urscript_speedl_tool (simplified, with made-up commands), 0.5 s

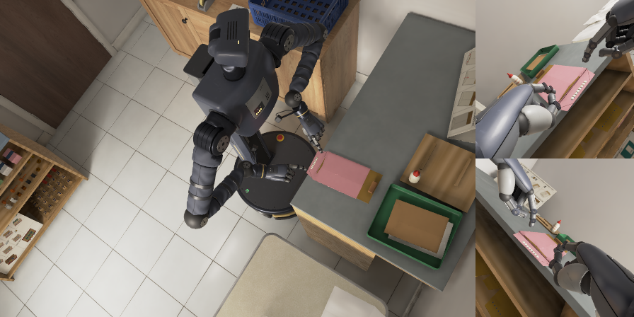R -171 1634 562, 52 85 -5, 85 -52 -8, 0, tips 33 78 94, 29 110 121, 5 40 64, -10 37 58, -22 38 55. L -66 1621 705, 14 97 -22, -54 26 80, 0, tips 33 -78 95, 29 -110 121, 5 -40 64, -10 -38 59, -22 -38 55. Base. Camera 2454, -23 90 37, 97 25 0

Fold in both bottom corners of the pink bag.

right: speedl(in_tool([0.004, -0.018, -0.011, -0.03, -0.02, 0.02]), a=5)
right: rq_move(255)
right: set_thumb([0.000, 0.000, 0.000])
right: set_index([0.000, 0.000, 0.000])
right: set_middle([0.000, 0.000, 0.000])
right: set_ring([0.000, 0.000, 0.000])
right: set_little([0.000, 0.000, 0.000])
left: speedl(in_tool([0.000, 0.000, 0.000, 0.00, 0.00, 0.00]), a=5)
left: rq_move(255)
left: set_thumb([0.000, 0.000, 0.000])
left: set_index([0.000, 0.000, 0.000])
left: set_middle([0.000, 0.000, 0.000])
left: set_ring([0.000, 0.000, 0.000])
left: set_little([0.000, 0.000, 0.000])
set_base([0.000, 0.000, 0.000])
